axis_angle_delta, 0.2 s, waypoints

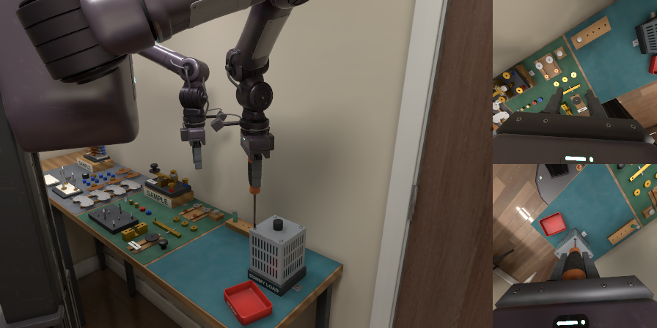R 397 42 297, 0 1 -100, 12 99 0, 29. L 313 341 248, 0 0 -100, -9 -100 0, 44. Base. Camera 116 -721 647, 30 88 -36, 94 -33 -1

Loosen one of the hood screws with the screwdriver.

right position: 0.0 0.0 -0.2; rotation: 0.00 0.00 1.00 26.6; gripper: 0.0
left position: 0.0 0.0 0.0
base: 0.0 0.0 0.0
